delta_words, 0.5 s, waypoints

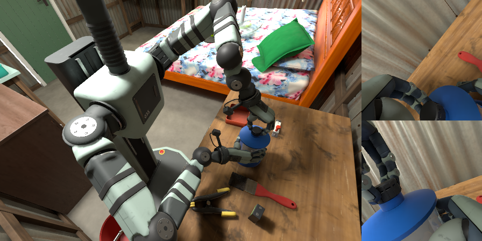R 213 540 337, 66 25 71, 74 0 -68, 81, tips 13 -10 103, 18 88 104, 4 87 105, -10 86 102. L 219 462 343, 1 100 1, -88 0 48, 23, tips 13 -19 104, 20 -56 106, 4 -54 105, -8 -35 47. Base. Camera 1398, -8 75 66, 99 10 0

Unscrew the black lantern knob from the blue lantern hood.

R right 1 down 2 away 1 tipaway 0 close 11t496517502i499486503m499488501r500491502 L left 1 near 1 cw 1 open 1t500501500i500499500m500499500r500501500 B500500500
